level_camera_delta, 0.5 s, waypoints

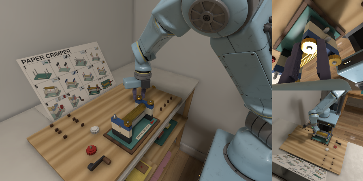R 32 346 525, 0 100 0, 95 0 31, 26. Camera 1277, 1 52 85, 100 -2 0

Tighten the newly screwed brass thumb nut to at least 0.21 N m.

R500500500500501500513
